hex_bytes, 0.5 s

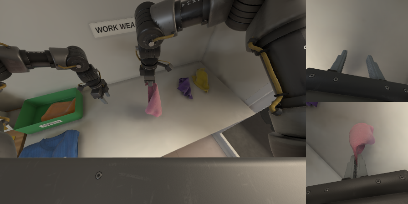R -14 396 388, 0 99 13, 0 13 -99, 5. L -299 537 388, 7 100 0, 0 0 100, 50. Base. Head 0 56. Camera 747, 0 83 56, 100 0 0

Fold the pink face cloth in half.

83183C9E075B80A7FFF6B7F97FA7FA7FC8A77FE8AF800800800800800
